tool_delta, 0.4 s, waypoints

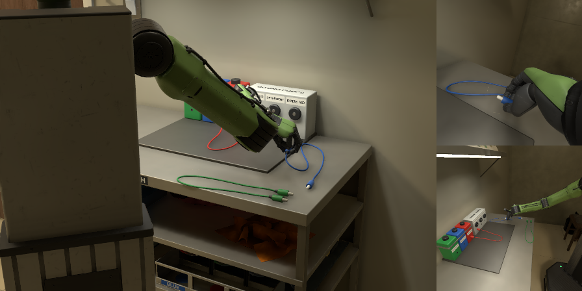R 206 596 1577, 26 92 30, 91 -12 -40, 11, tips 15 35 124, 24 61 125, 6 61 124, -10 43 55. Base. Camera 654, 0 35 94, 100 0 0

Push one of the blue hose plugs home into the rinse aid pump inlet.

R501500501500500500489t503519493i498490496m500491496r500499501 B581493392
